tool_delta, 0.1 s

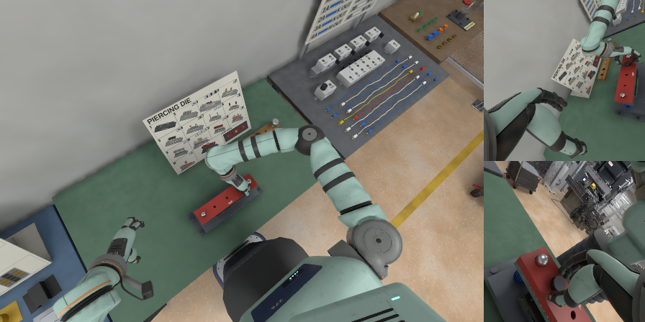R 60 855 215, -1 100 -1, 78 0 -62, 33, tips 12 17 105, 20 62 105, 5 62 105. L -210 615 13, 0 100 0, 12 0 -99, 66, tips 12 0 104, 20 -79 105, 5 -79 105. Base. Camera 1844, 8 93 36, 100 -8 0

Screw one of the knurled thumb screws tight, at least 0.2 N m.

R500499500500502447500t500500500i500500500m500500500 L500500500500500500499t500500500i500500500m500499500 B500500500
